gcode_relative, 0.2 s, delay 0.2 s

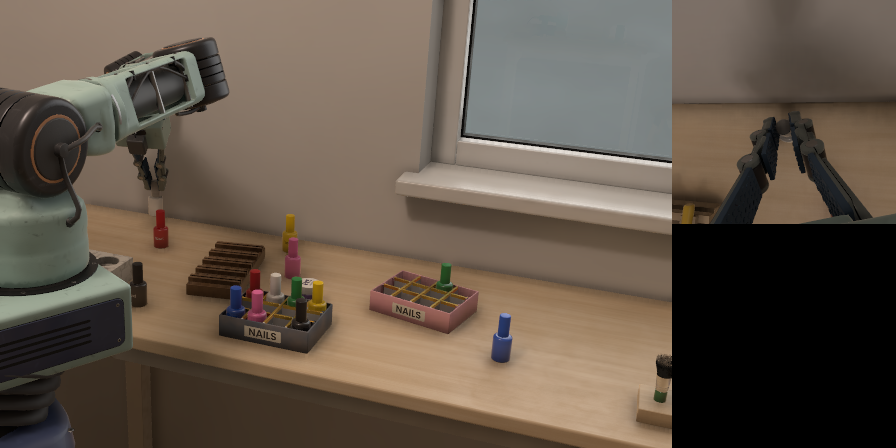R 543 604 99, 38 37 -85, 69 -72 -1, 15. Camera -329 -894 637, 64 69 -34, 75 -66 4

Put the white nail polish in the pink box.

G91 G1 X-0.4 Y0.0 Z0.6 A0.0 B0.0 C0.0 S0.1
